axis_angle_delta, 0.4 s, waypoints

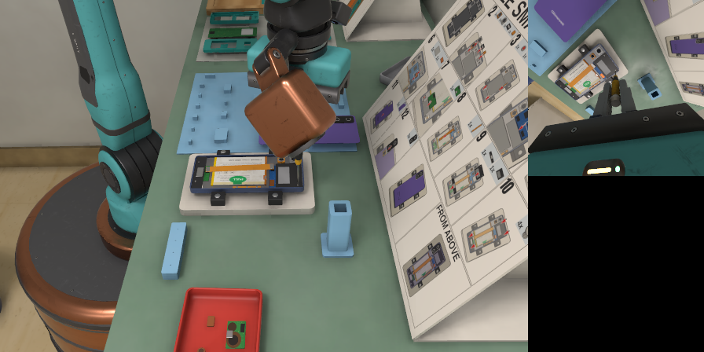R 516 -209 976, 0 0 -100, 100 -4 0, 15. Camera 679 -702 1364, -30 69 -66, 93 37 -3

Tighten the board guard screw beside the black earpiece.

position: -0.2 0.1 -0.4; rotation: 0.00 0.00 -1.00 61.6; gripper: 0.0
